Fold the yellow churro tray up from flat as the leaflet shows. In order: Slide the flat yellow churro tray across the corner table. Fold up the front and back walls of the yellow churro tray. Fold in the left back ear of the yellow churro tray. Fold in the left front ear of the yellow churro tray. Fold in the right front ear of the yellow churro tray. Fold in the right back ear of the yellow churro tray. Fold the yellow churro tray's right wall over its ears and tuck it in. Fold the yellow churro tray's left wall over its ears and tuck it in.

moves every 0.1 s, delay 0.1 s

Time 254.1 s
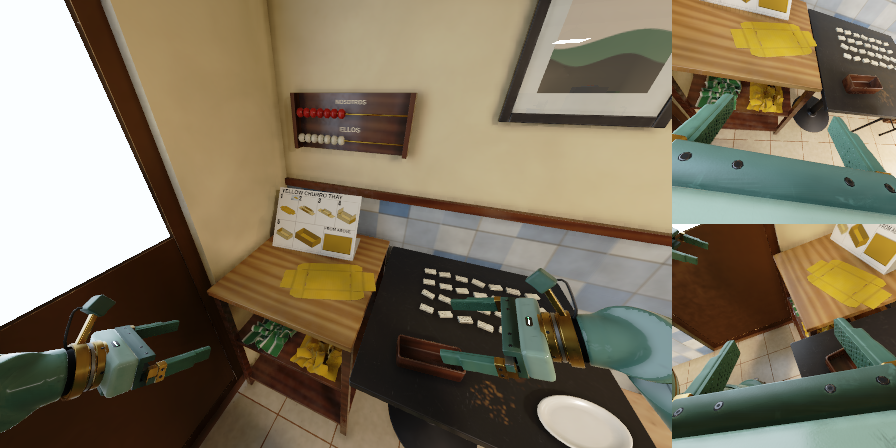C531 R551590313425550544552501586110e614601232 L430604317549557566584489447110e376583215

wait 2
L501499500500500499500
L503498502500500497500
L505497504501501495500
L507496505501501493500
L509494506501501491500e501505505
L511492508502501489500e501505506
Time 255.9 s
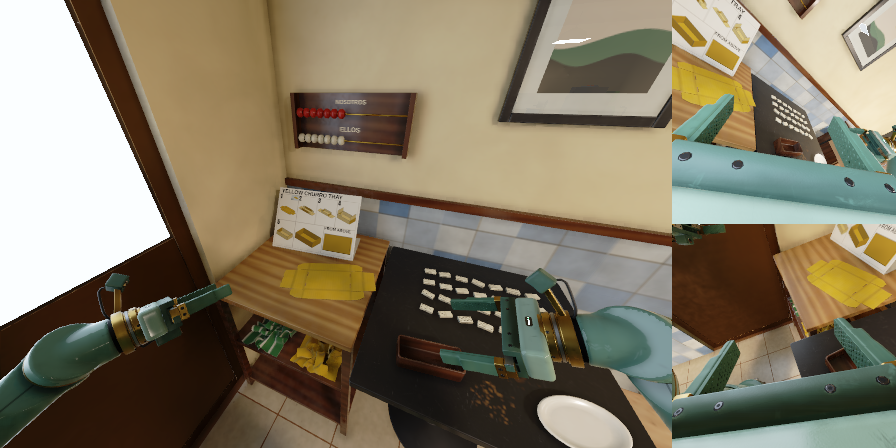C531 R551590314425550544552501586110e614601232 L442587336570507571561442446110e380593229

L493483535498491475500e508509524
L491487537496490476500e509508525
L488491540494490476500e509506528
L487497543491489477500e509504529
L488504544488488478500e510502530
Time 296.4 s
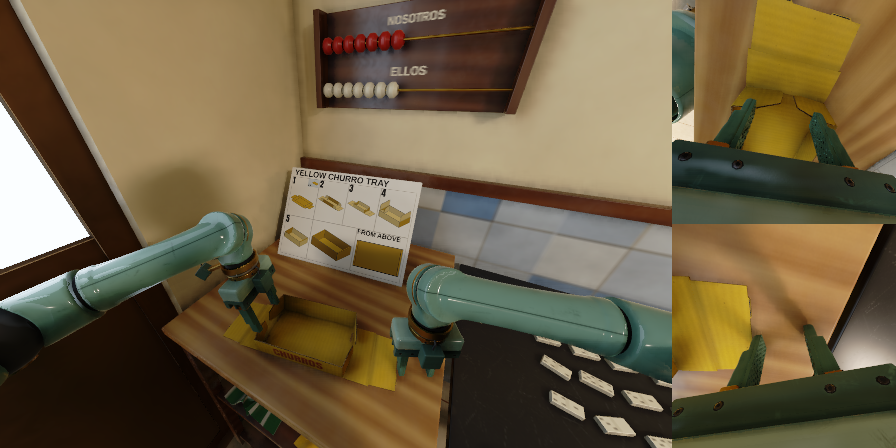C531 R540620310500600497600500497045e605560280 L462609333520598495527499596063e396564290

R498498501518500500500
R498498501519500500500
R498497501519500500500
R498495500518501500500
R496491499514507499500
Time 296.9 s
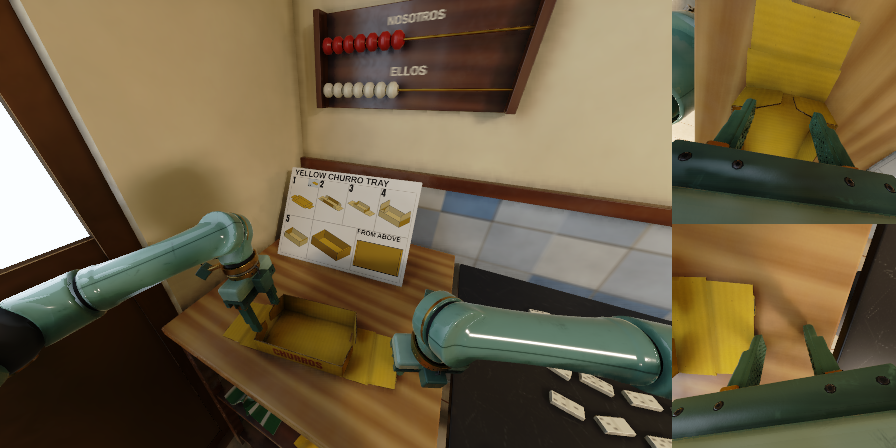C531 R540619310502596528600499497045e609562277 L462609333520598494528500596063e396564290

R495488497509513499500
R492485497505517500500
R489485498503517501500
R486489501502511504500
R484494504502504507500
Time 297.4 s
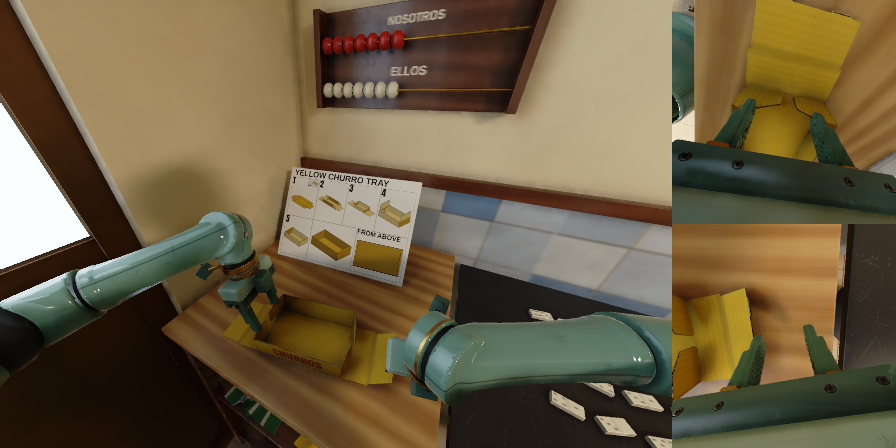C531 R537613309510591541597500475045e603558282 L462609333520598495528499596063e396564290

R484498505503501511500
R483500506504500513500
R485495505504500512500
R486489504503500510500
R483486505503500509500
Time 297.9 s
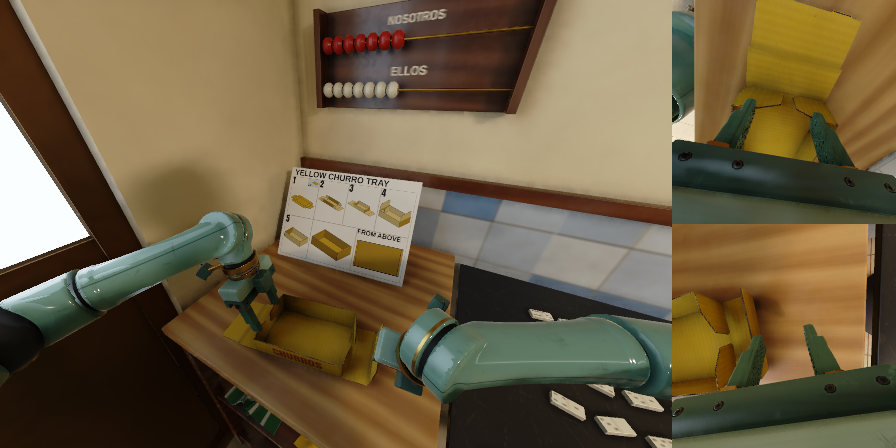C531 R529611311496589545594519472045e603561281 L462609333520598495528500596063e396564290

R480487506503500508500 L499505499499500500488
R476489507502500507500 L499506499
R473493508502500507500 L499506499
R472498508502500507500 L499505499500500501500
R473503508502499507500
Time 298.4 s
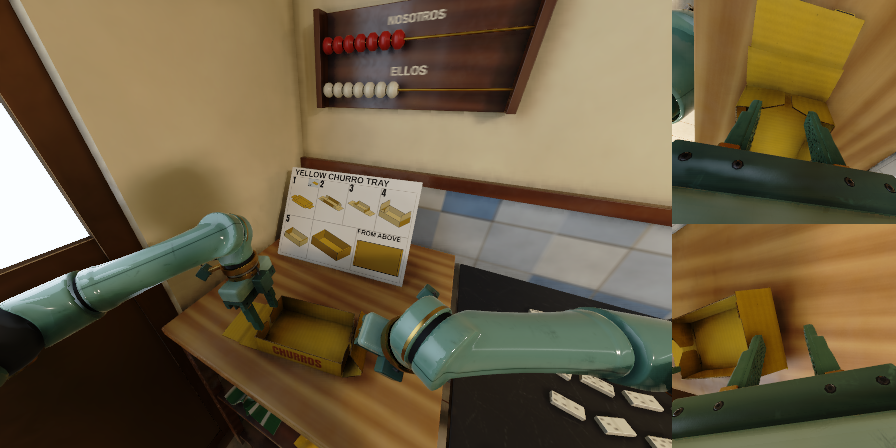C531 R519605314484586549590533472045e599562283 L462609333521598494528500596050e396565290

R475507507502499506500
R479509506502500505500
R487507504
hold
hold
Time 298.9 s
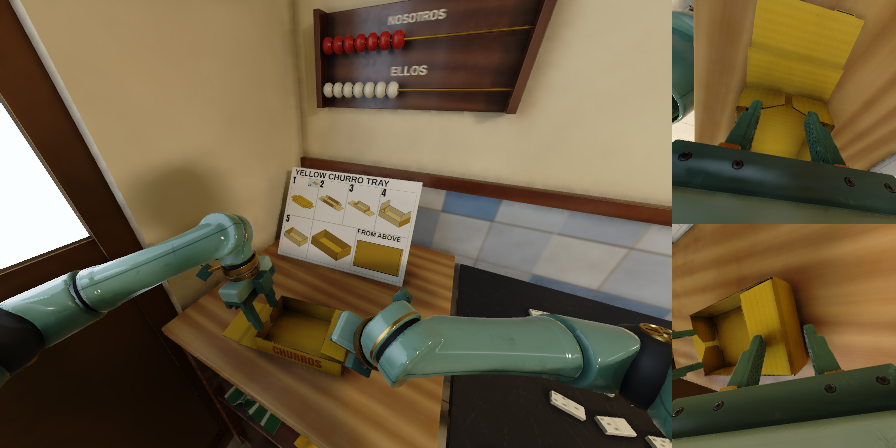C531 R507607317476582552587542474046e592568285 L462609333521598494528500596050e396565290

hold
R495501501498500495490
R491502501497500490486
R493505501496499486500
R498508500495500483496
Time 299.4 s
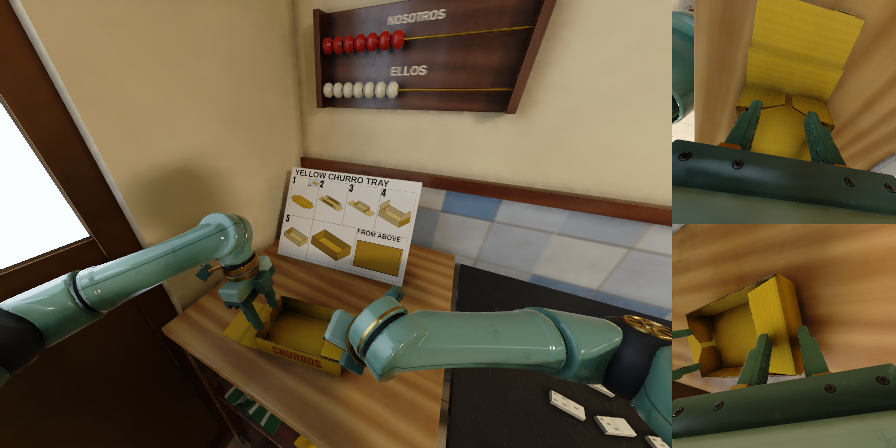C531 R505608318481585550589536473032e587566288 L462609333520598494528500596050e396565290

R501510500494500482500
R501511500494500482496e471490509
R502512499495500485500
R502512499497500489490
R504508499499500495487
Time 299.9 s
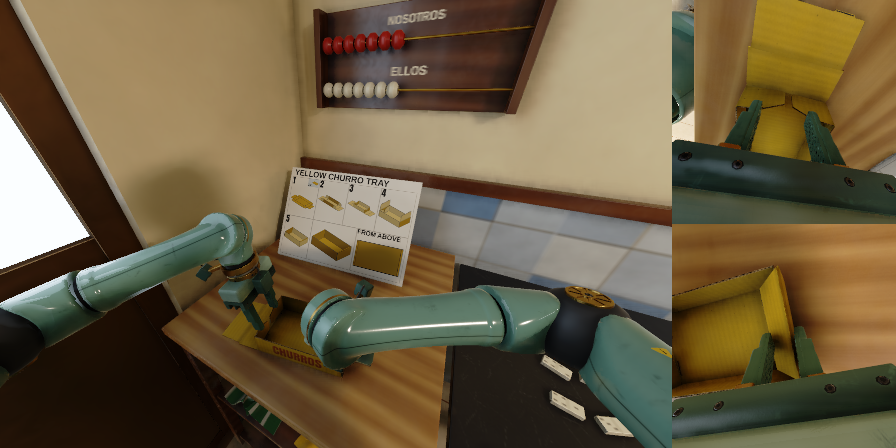C531 R505613318508591542596505471024e573560293 L462609333520598494528500596050e396565290

R506504498 L500504499
R505503498500500500494
R503501499
hold
hold
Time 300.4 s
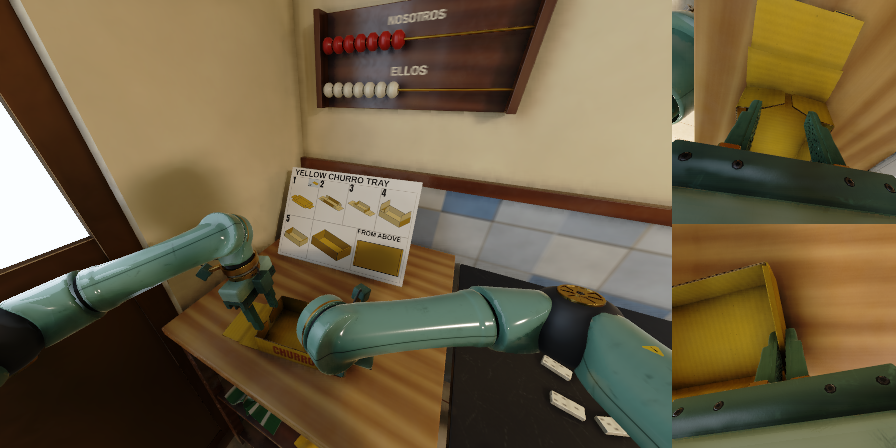C531 R507615317512590541596500471006e572560293 L462609333520598494528500596051e396565290

hold
hold
R501502500
R501504500
R501507500
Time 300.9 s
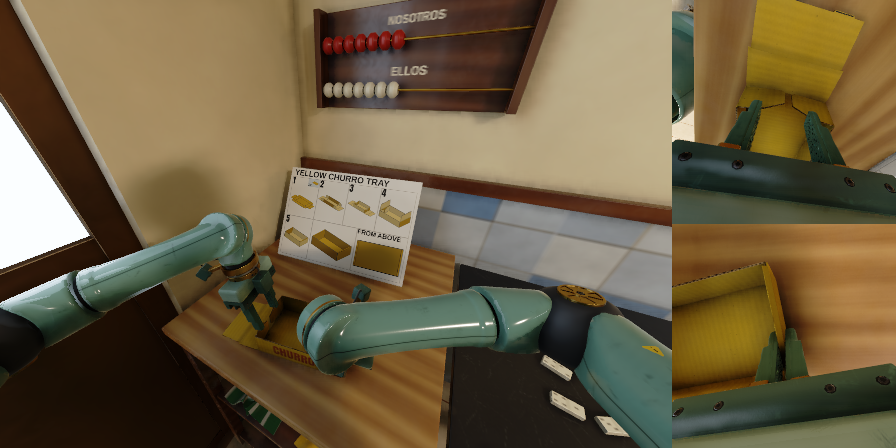C531 R507615317512590541596500471006e572560293 L462609333520598494528500596050e396565290

R501510500
R501511500
R501511500499500500500
R501509500
R501508500
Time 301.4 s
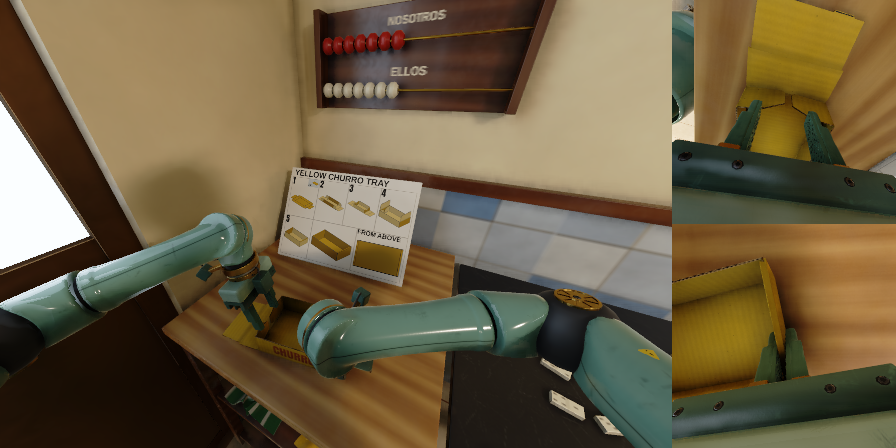C530 R507618317513590541596500471006e572561293 L462610333520598495528500596051e396565290

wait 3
R501506500
R501507500
hold
hold
R501508500
R501509500
hold
hold
R501505500499500500506
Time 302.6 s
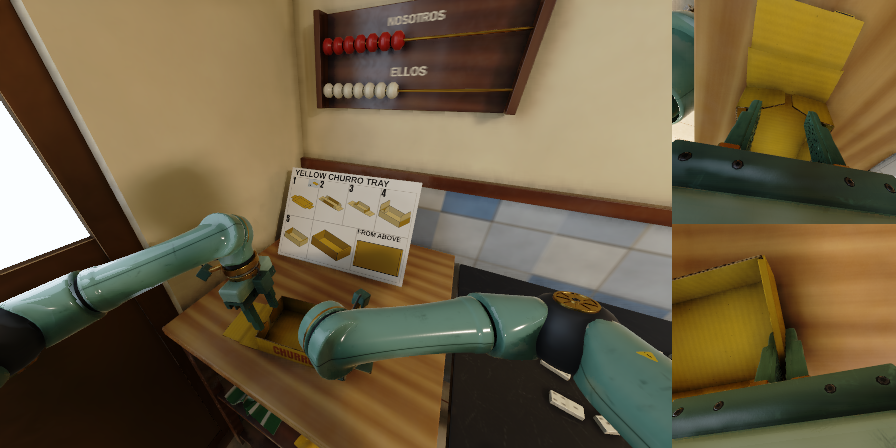C530 R507618317512590541596500471006e572562293 L462610334520598494528500596051e396565290

R501500500499500499500
R500494500498500496500
R500488500498500494500
R500490500499500495500
hold
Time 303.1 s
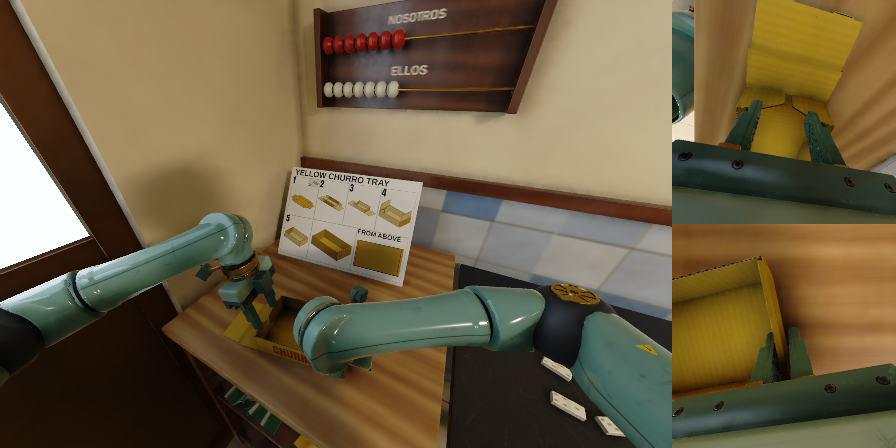C531 R508616317517590539596495471012e570559293 L462609333520598494528500596050e396564290

R500499500
R500499500500500500494
hold
hold
R501501500
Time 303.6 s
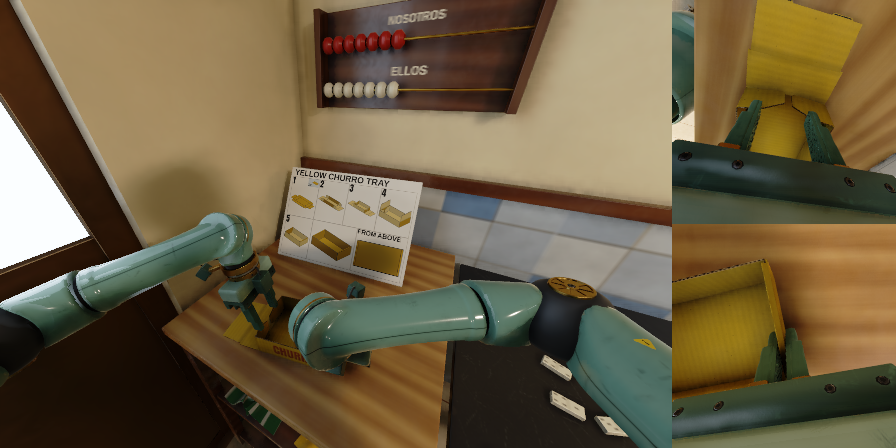C531 R508615317518590539596493471006e569557294 L462609333520598494528500596051e396564290

hold
hold
hold
R501503500
R501506500
R501507500
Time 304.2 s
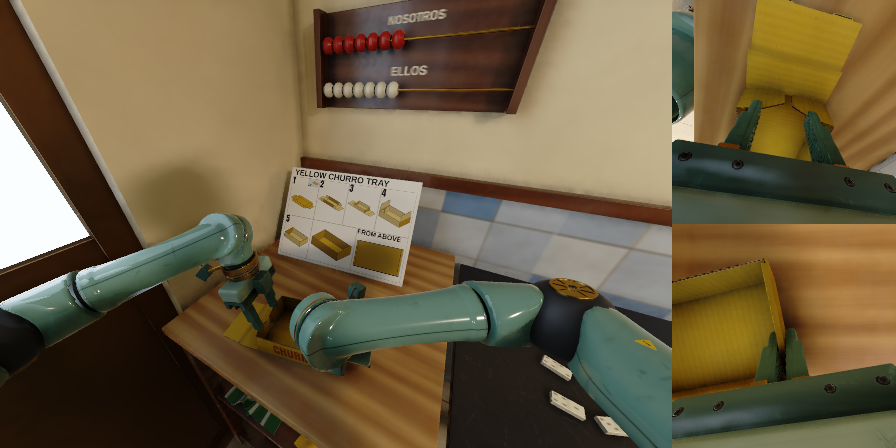C531 R508615317517590539596494472006e570558294 L462610333520598495528500596051e396565290

R500508500
R500508500
R500510500
hold
R500508499
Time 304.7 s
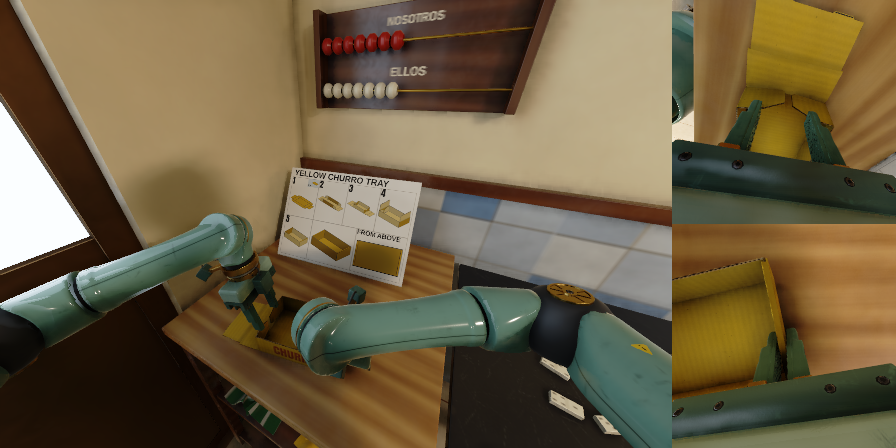C530 R508618317517590540596494472008e570560294 L462610334520598495528499596051e396565290

hold
hold
R500505500 L504504498
L508502497
L510494496
